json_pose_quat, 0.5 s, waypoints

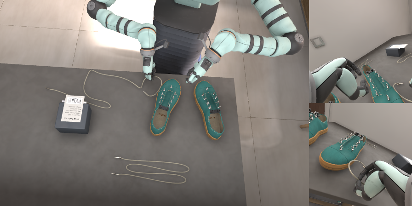R 481 -51 22, 1 32 -95, 100 -4 0, 0, tips 15 32 91, 17 43 92, 5 37 55. L 526 92 171, 21 -46 -86, -97 4 -26, 7, tips 14 -26 91, 15 -53 92, 6 -37 62. Base. Camera 1020 50 1014, -39 -5 -92, -28 96 6
{"right": {"position": [0.481, -0.051, 0.022], "rotation": [0.111, -0.711, -0.685, -0.116], "gripper": 0.000, "thumb": [0.015, 0.032, 0.091], "index": [0.017, 0.043, 0.092], "middle": [0.005, 0.037, 0.055]}, "left": {"position": [0.526, 0.092, 0.171], "rotation": [0.079, 0.645, -0.718, 0.250], "gripper": 0.007, "thumb": [0.014, -0.026, 0.091], "index": [0.015, -0.053, 0.092], "middle": [0.006, -0.037, 0.062]}, "base": [0.000, 0.000, 0.000]}

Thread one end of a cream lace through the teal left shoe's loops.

{"right": {"position": [0.509, -0.101, 0.065], "thumb": [0.015, 0.035, 0.090], "index": [0.016, 0.040, 0.090], "middle": [0.005, 0.037, 0.056]}}
